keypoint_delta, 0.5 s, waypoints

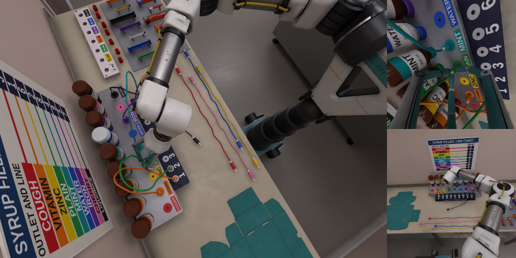R -140 687 61, -42 85 -32, 86 26 -43, 10, tips 0 -8 200, 16 10 200, -7 4 200. Base. Camera 784, 6 96 26, 100 -7 0

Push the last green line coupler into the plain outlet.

R500500500492498505510503495t500524490i472484488m528484486 B500500500
